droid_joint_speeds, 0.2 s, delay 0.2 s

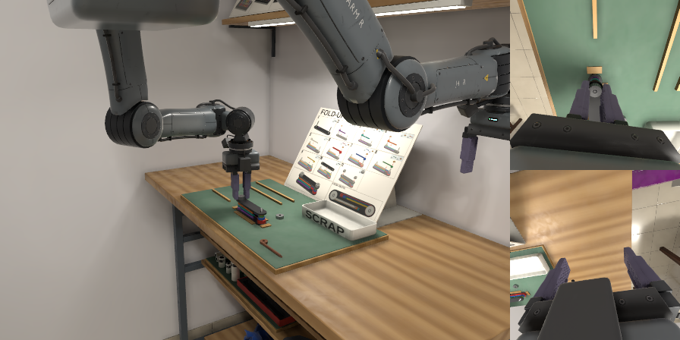R joints 39 -3 -5 61 2 -100 3, 636 -194 224, 0 0 -100, 0 -100 0, 94. L joints -1 -1 29 91 -70 -90 -62, 370 347 64, 0 0 -100, 98 -21 0, 21. Torso joints 649. Base. Camera -161 -628 452, 49 83 -28, 86 -51 0

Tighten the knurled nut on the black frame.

[0.00, 0.00, 0.00, 0.00, 0.00, 0.00, 0.00, 0.00, -0.01, 0.01, -0.02, 0.01, 0.05, 0.00, -2.12, 0.82, 0.000, 0.000, 0.000, 0.00]
